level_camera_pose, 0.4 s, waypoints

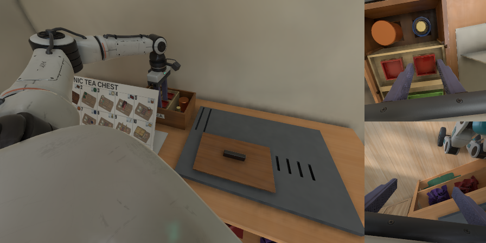R 367 230 -229, 0 100 0, -66 0 76, 128. L -98 428 586, -1 100 0, -33 0 -94, 55. Base. Head 49 44. Camera 532, 0 69 72, 100 0 0
R592558193500600500434500576128 L476607397499600500467500406055 B500500500 E500500

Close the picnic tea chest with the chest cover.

L480599392500600501449500414030
